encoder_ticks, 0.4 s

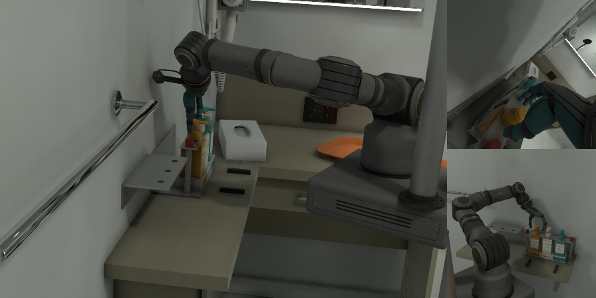R joints -86 75 -92 88 42 75 66, 479 182 161, 0 0 -100, 44 -90 0, 53, tips 13 7 105, 18 72 105, 4 72 105. Torso joints 579. Base. Camera -360 1397 571, 50 -81 -30, -84 -54 5
1065,2905,1004,3048,2525,2907,2797,53,13,7,105,18,72,105,4,72,105,579,0,0,2048

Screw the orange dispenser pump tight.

951,2831,925,3168,2473,2877,2689,53,13,7,105,18,71,106,4,72,105,579,0,0,2048
